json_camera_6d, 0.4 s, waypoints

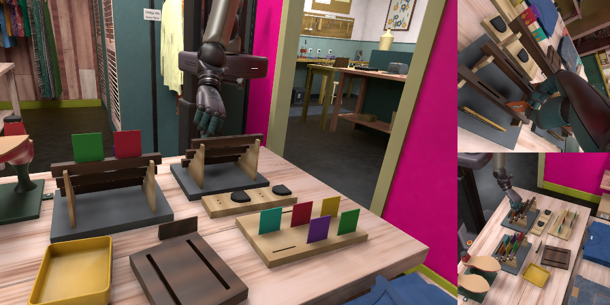R -63 -32 759, -36 91 22, 40 36 -84, 0, tips 16 38 124, 23 52 125, 6 51 125, -10 43 56, -22 42 51. Base. Camera 355, 6 -93 -36
{"arm": {"position": [-0.063, -0.032, 0.759], "rotation": [0.842, 0.214, 0.495, 0.402, 0.362, -0.841], "gripper": 0.000, "thumb": [0.016, 0.038, 0.124], "index": [0.023, 0.052, 0.125], "middle": [0.006, 0.051, 0.125], "ring": [-0.010, 0.043, 0.056], "little": [-0.022, 0.042, 0.051]}, "base": [0.000, 0.000, 0.000]}

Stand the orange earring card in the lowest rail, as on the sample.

{"arm": {"position": [-0.063, -0.031, 0.759], "rotation": [0.842, 0.214, 0.495, 0.402, 0.362, -0.841], "gripper": 0.014, "thumb": [0.015, 0.030, 0.124], "index": [0.024, 0.061, 0.125], "middle": [0.006, 0.062, 0.125], "ring": [-0.010, 0.042, 0.058], "little": [-0.021, 0.041, 0.052]}, "base": [-0.001, 0.000, 0.000]}
